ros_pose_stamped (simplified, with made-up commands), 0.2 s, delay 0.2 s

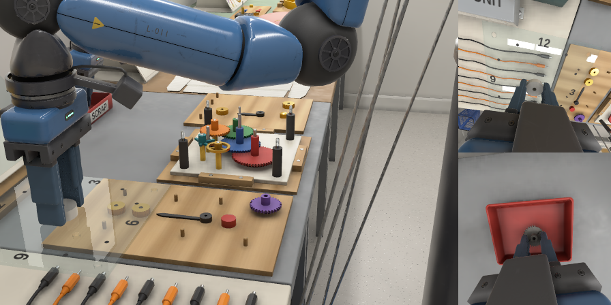R 672 -155 31, 22 2 -97, 10 -100 0, 26. L 400 428 128, 0 0 -100, 0 -100 0, 33. Base. Camera 86 940 440, 21 -89 -40, -97 -22 -1
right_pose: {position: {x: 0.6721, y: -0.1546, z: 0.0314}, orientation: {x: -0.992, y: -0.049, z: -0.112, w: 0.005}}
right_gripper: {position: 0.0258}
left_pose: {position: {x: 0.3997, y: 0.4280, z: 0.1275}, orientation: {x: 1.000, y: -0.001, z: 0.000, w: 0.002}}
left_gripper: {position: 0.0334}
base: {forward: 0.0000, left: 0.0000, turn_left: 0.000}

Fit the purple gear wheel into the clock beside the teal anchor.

right_pose: {position: {x: 0.6712, y: -0.1543, z: 0.0484}, orientation: {x: -0.992, y: -0.049, z: -0.112, w: 0.005}}
left_pose: {position: {x: 0.3997, y: 0.4278, z: 0.1282}, orientation: {x: 1.000, y: -0.001, z: 0.000, w: 0.003}}
left_gripper: {position: 0.0000}
base: {forward: 0.0002, left: 0.0000, turn_left: 0.000}
